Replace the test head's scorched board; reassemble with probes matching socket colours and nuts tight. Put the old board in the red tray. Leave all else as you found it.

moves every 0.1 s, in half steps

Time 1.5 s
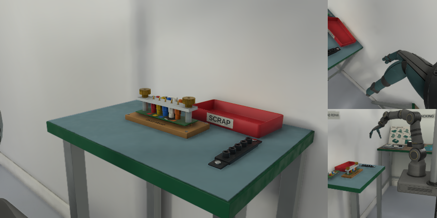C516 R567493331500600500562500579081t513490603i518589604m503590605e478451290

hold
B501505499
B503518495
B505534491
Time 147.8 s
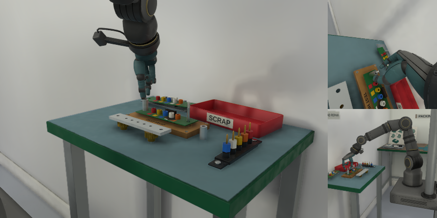C516 R490535411500600500519500598015t513520605i513559606m506536563e464460316

R500530500
hold
R500508500
hold
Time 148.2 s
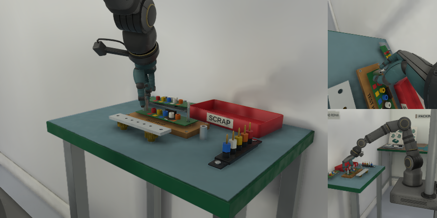C516 R490539411500600500519500598015t513520605i513559606m506536563e466461316

hold
hold
Rt500503500i500496500
Rt499506500i500494500
Ri500494500
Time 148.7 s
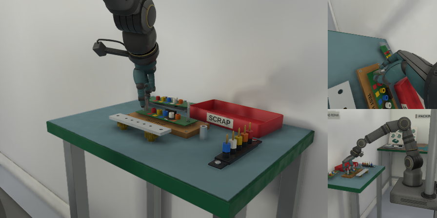C516 R490539411500600500519500598011t513523605i513556606m506536563e466461317

Rt500505500i501493500
Rt500505500i501493500
Rt500505500i501493500
Rt500502499i500497499
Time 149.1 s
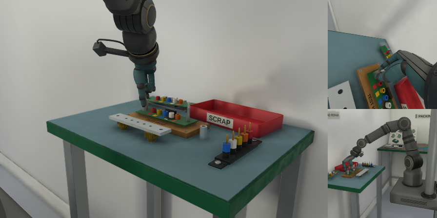C516 R490539411500600500519500598004t512527605i513550607m506536563e466461317

Rt501506498i501493497m500500499
R502500499t501510496i502489495m500500497
Rt501512496
R502498499i502489496m500500497
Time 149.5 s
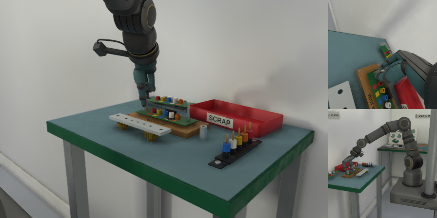C516 R490539411500600500519500598002t512528604i514548605m506536560e466461316

R502488499m500500497
R502478499
R502466499t502510497m500500497
R500458500
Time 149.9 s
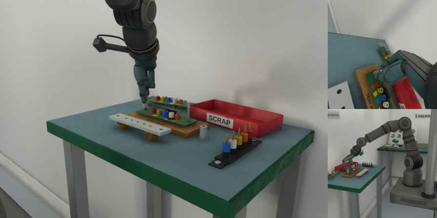C516 R490536411500600500519500598002t512528604i514549605m506536557e465461316

R502452499
R500450500m500500498
R496446502
R491450504
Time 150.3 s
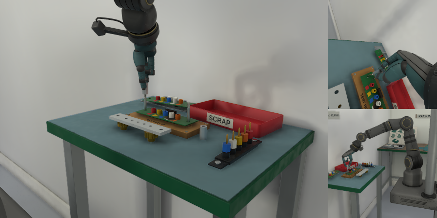C516 R490528411500600500519500598002t513528604i514549605m506537555e461460315

R473480513m500501498
R458522519
R447568524
R447596524
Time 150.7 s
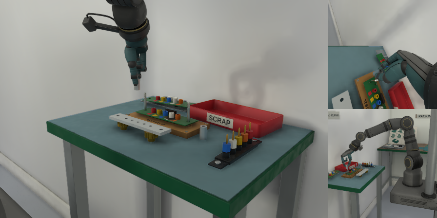C516 R484529414500600500519500598003t513528604i514549605m506538553e460460316

R460592518
R474572511
R489544505
R496526502
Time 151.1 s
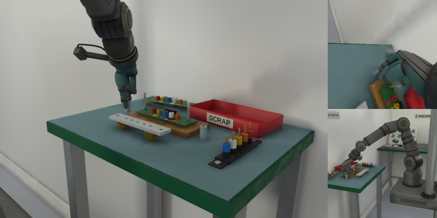C516 R478542417500600500519500598003t513528604i514549605m506538553e464461321

R500512500
hold
hold
hold
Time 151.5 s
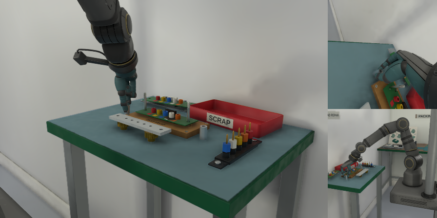C516 R478544417500600500519500598003t513528604i514549605m506538553e464462321

R502500499t502508498i501492498
Rt500503499i500497499
Rt500499500i500501500
R502498499t500499500
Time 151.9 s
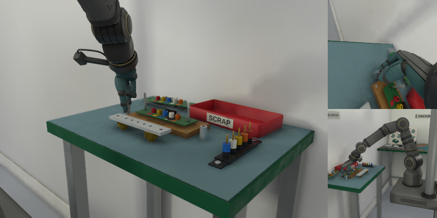C516 R478544417500600500519500598005t513527604i514550606m506538553e464462321

R502488499t500498500i500502500
R502474499t500498500i500502500
R501464502t500494500i500507500m500500501
R502464499i499507500m500498503
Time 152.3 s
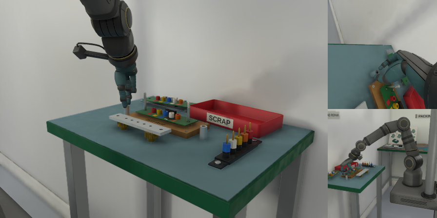C516 R478540417500600500519500598011t512523604i514555606m506537553e463461320

R501474502m500498506
Rt500499500m500499506
Rm499500505
R502498499
Rm500500502
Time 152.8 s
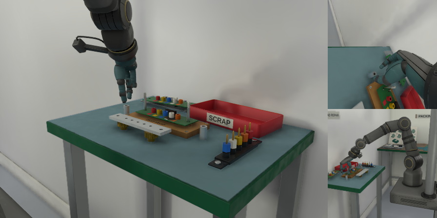C516 R478538417500600500519500598014t512521604i513558606m505536561e462461319

Rm500501501
Rm500501501
Rt500499500i500501500m500501501
Rt500493501i501509501m499501510
Rt500482501i503519501m499508527
Rt500474500i505523500m499532540
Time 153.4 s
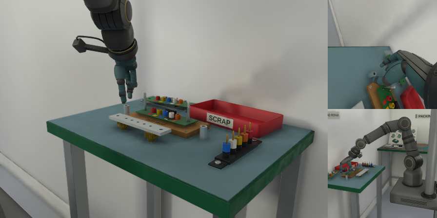C516 R478538417500600500519500598026t512514605i514568607m504537574e462461319

Rt500476498i505520498m500550532
Ri504512497m501541515
Rm501526502
hold
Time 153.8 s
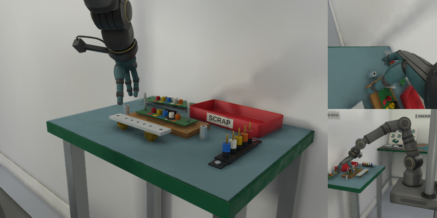C516 R478538417500600500519500598081t512491604i519586605m505585606e462461319

hold
R505496497500502500500t500505501i501497500m500492500
R511490495500506500500t500511501i501491500m500488500
R521480488500512500500t500514501i501492500m500488500
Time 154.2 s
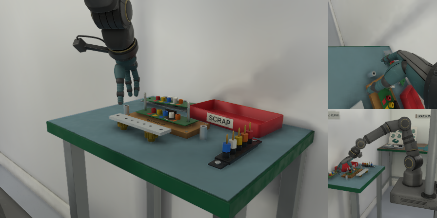C516 R479537416500600500520500598074t512495604i520581607m505582605e462460319

R530474483500518500500t500512500i500495499m500488500
R540476478500522500500t500511500i500494499m500488500
R546482475500526500500t500511500i500492499m500488500
R550490471500528500500t500505500i500491500m500495500
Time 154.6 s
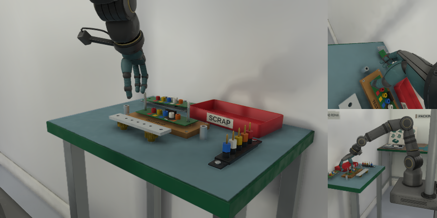C516 R485533413500600500531500595047t512510605i520571606m505567606e458459317

R550496471500530500500t500503500i500496500m500496500
R552500470500530500500t500503500i500495500
R550500471500530500500t500499500i500499500m500499500
R550500471500528500500t501504499i500497499m500497499
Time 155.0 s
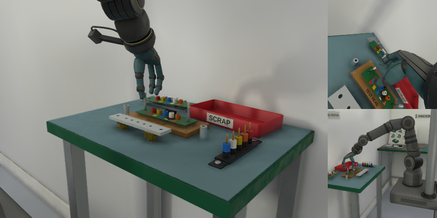C516 R493533408500600500548500588039t512513605i520565606m505564605e456459316

R550500471500528500500t500502500i500498500m501499500
R547502474500526500500t500503500i500498500m500498500
R542504477500524500500t500506499i500496499m500497499
R530510483500518500500t500501500i500499500m500501500
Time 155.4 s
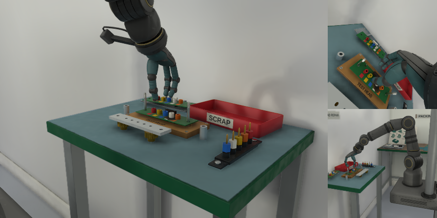C516 R501533404500600500561500579032t513517604i520562605m505561605e455459315

R519516488t500499500i500501500
R511526495500506500500
R505532497
R502532499
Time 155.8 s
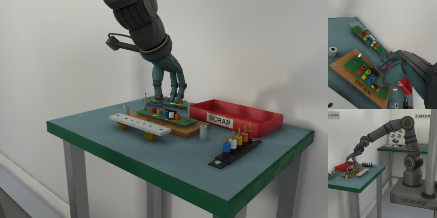C516 R503537402500600500565500576034t513516604i520563605m505563605e457459316

R500528500
R502520499
R503514501
hold
